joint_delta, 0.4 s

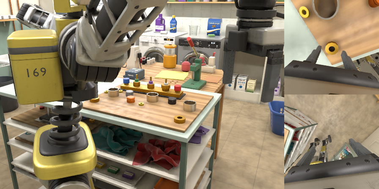R joints -9 124 21 117 -55 84 -146, 342 -317 314, 0 0 -100, 0 -100 0, 110. L joints 70 125 -107 126 79 -56 6, 141 485 54, 1 0 -100, 6 -100 0, 66. Torso joints 482. Base. Camera -26 -730 482, 31 89 -34, 95 -33 0

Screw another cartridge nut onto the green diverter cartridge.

L496464451476466547523500 B500500500
